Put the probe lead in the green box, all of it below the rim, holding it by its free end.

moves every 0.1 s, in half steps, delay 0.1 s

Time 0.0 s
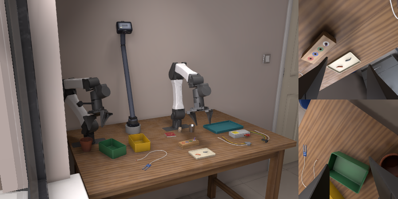C514 R429613555519590462409531526075 L576620592512593464589474463075

hold
R504498498503506499500
R509496494508514495500
R523492486515530491500
R539486479521546485495
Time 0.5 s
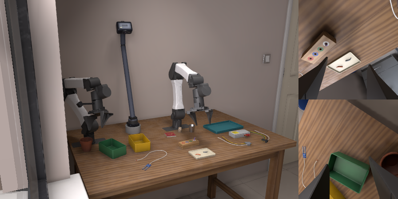C514 R430613554517592465411530535075 L576620592512593464589474463075

R553488472526562481500
R563494471529572480496
R567504471529576480500
R571512473529578483495
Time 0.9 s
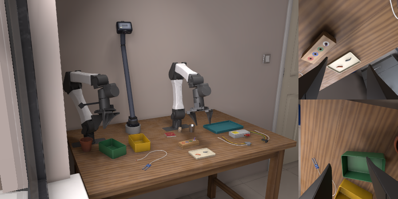C514 R438612550514595473436529571066 L576620592512593464589474463075

R569516477528580482500
R568518481527582484496
R567522483526582485500
R566524485524584489495
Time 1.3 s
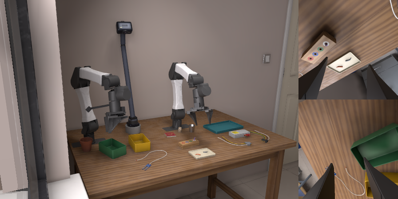C514 R449616547512598483479519596057 L576620592512593464589474463075

R563526485521584489500
R561528489521586489495
R558528489521586489500
R557530491520586491495
